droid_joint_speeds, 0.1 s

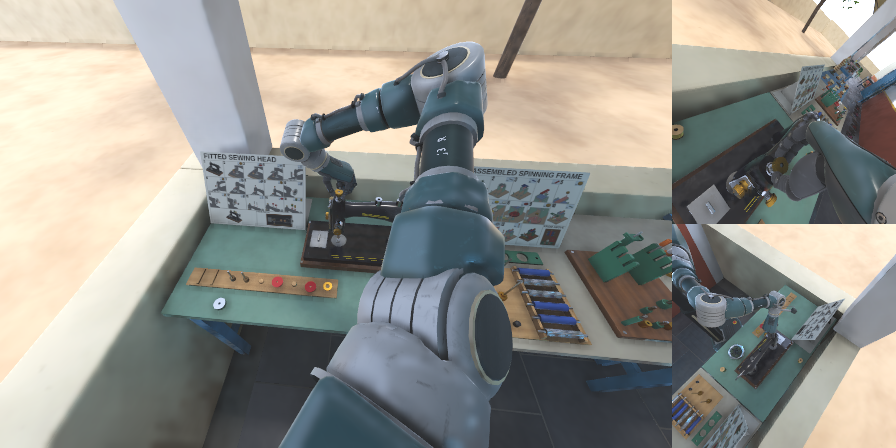R joints -46 109 20 97 82 -94 150, 382 -523 305, 0 0 -100, -66 -75 0, 18, tips 15 30 124, 24 63 125, 6 63 124, -10 43 56, -22 42 51. Torso joints 840. Base. Head -57 50. Camera 94 -70 796, 35 -53 -77, -84 -55 0

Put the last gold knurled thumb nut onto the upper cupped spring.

[-0.04, 0.57, -0.53, -0.71, 1.39, 0.20, 0.92, 0.97, 0.014, -0.008, 0.002, 0.000, 0.000, 0.000, 0.000, 0.000, 0.000, 0.000, 0.000, 0.000, 0.000, 0.000, 0.000, -0.007, 0.000, 0.000, 0.00, 0.00, 0.00]
